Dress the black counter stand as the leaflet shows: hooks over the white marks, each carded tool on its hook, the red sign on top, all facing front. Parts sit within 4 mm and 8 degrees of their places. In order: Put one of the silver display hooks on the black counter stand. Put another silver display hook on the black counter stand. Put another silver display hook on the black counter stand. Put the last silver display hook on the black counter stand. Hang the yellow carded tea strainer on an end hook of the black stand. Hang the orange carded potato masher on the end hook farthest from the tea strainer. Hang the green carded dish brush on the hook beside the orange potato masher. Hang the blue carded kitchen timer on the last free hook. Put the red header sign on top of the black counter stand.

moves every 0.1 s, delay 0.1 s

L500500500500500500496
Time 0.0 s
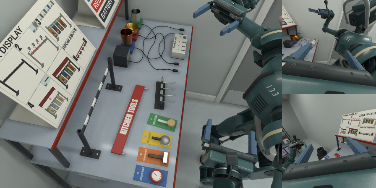C555 R558615405421507439439500579110e607661494 L568643324530507595595504469110e595697253

L498501503499500499500
L495503508498499498488
L490507516495497497500
L485511524492495495481
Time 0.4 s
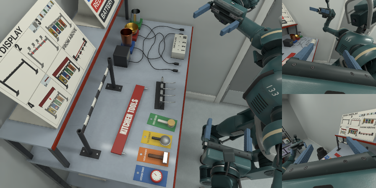C555 R558615405421507439439500579110e607661494 L566645328529510595596500471094e594695252

L481515531490494493500
L479518535488492492477
L479519535487491491500
L481520534487490491479
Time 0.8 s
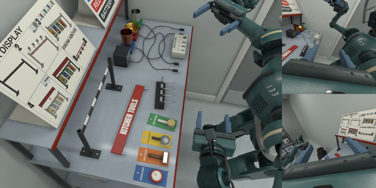C555 R558615405421507439439500579110e607661494 L558651340522521595597487480065e592687249

L484520531488489492500
L486519528488489492481
L488519525487489492500
L489520524487488492485
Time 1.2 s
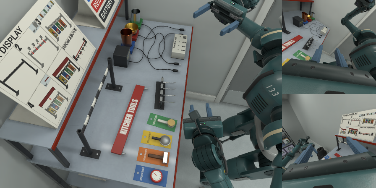C555 R558615405421507439439500579110e607661494 L552659352512536593596473498036e585679250

L490520523487488493500
L492520522487488493496
L492521521488488493500
L493522520488488493500
